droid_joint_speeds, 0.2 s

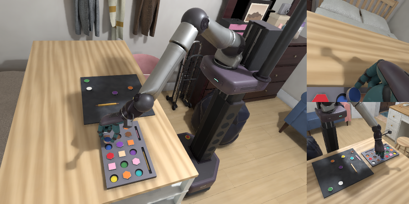R joints -15 68 13 68 99 -33 -63, 720 201 954, 13 13 -98, 87 -49 5, 16, tips 15 25 125, 15 66 126, 6 45 64, -10 41 58, -22 41 52. Torso joints 851. Base. Camera 787 699 1591, -34 -69 -64, -93 33 14

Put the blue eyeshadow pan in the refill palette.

[-0.09, 0.05, -0.03, -0.05, -0.04, -0.08, 0.23, 1.00, 0.000, 0.000, 0.000, 0.000, 0.000, 0.000, 0.000, 0.000, 0.000, 0.000, 0.000, 0.000, 0.000, 0.000, 0.000, 0.000, 0.000, 0.000, 0.00]
